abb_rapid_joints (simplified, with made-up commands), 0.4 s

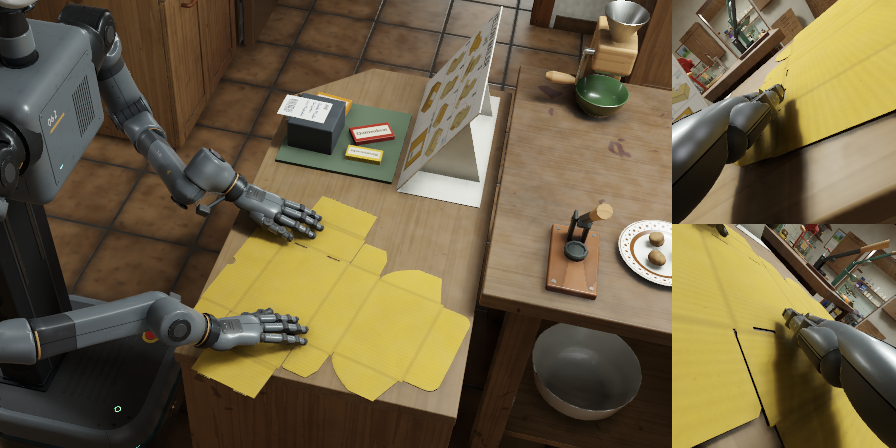R joints 7 63 -38 115 30 -29 26, 543 -218 764, 23 11 -97, 83 49 25, 29, tips 58 103 74, 33 143 96, 6 154 100, -22 144 97. L joints 0 22 -43 115 -24 -66 55, 504 86 765, 25 0 -97, -97 -2 -25, 29, tips 58 -103 74, 33 -143 96, 6 -154 100, -22 -144 97. Torso joints 594. Base. Camera 861 -1195 2179, -12 69 -72, 98 21 4
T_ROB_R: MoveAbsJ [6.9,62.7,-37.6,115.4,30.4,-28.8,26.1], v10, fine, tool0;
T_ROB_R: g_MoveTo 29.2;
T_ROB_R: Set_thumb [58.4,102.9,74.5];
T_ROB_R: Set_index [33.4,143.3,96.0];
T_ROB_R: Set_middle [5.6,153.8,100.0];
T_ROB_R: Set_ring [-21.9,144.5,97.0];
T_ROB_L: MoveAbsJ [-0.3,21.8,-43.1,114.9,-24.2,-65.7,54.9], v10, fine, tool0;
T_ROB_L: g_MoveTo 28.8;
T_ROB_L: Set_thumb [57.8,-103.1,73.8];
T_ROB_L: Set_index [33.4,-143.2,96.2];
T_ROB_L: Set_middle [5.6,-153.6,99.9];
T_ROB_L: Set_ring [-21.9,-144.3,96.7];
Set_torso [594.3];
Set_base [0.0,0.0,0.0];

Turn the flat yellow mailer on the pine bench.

T_ROB_R: MoveAbsJ [24.2,68.4,-51.6,109.0,56.2,-23.3,7.1], v200, fine, tool0;
T_ROB_R: g_MoveTo 13.7;
T_ROB_R: Set_thumb [58.2,103.3,74.6];
T_ROB_R: Set_index [33.4,141.0,98.4];
T_ROB_R: Set_middle [5.6,144.8,109.3];
T_ROB_R: Set_ring [-21.9,143.2,98.7];
T_ROB_L: MoveAbsJ [-3.9,16.1,-45.8,114.3,-33.9,-74.6,62.2], v100, fine, tool0;
T_ROB_L: g_MoveTo 13.4;
T_ROB_L: Set_index [33.4,-141.3,98.1];
T_ROB_L: Set_middle [5.6,-143.6,110.4];
T_ROB_L: Set_ring [-22.0,-141.9,99.4];
